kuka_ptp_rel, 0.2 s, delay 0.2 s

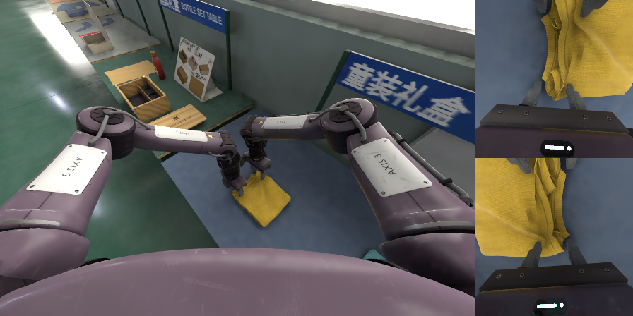R joints 86 5 -127 62 -65 17 19, 510 -99 27, -14 -13 -98, 75 64 -19, 50. L joints 83 13 -117 85 -55 5 113, 426 3 27, -12 -15 -98, -74 -64 19, 50. Torso joints 813. Base. Head 0 54. Camera 130 0 694, 58 0 -82, 0 -100 0

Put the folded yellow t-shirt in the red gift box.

R: PTP_REL {A1 -0.61, A2 -0.57, A3 -0.30, A4 -1.20, A5 0.27, A6 0.21, A7 -0.34}
L: PTP_REL {A1 -0.44, A2 -0.40, A3 -0.18, A4 -0.56, A5 -0.06, A6 -0.21, A7 0.10}
